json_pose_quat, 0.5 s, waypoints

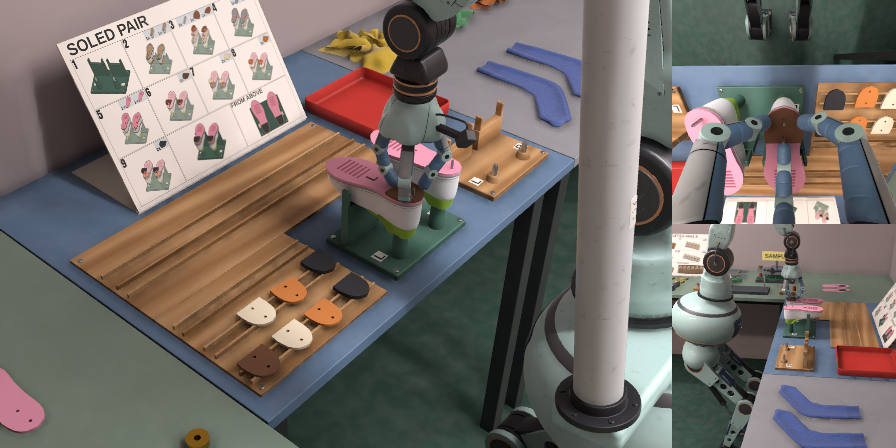R 291 19 142, 0 0 -100, 50 87 0, 35, tips 0 -26 146, 22 13 146, -22 13 146. Base. Camera -301 861 849, 52 -60 -61, -75 -66 1
{"arm": {"position": [0.291, 0.019, 0.142], "rotation": [0.002, 0.257, 0.966, 0.002], "gripper": 0.035, "thumb": [0.000, -0.026, 0.146], "index": [0.022, 0.013, 0.146], "middle": [-0.022, 0.013, 0.146]}, "base": [0.000, 0.000, 0.000]}

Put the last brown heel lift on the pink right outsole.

{"arm": {"position": [0.291, 0.019, 0.146], "gripper": 0.044, "thumb": [0.000, -0.030, 0.146], "index": [0.026, 0.015, 0.146], "middle": [-0.026, 0.015, 0.146]}}
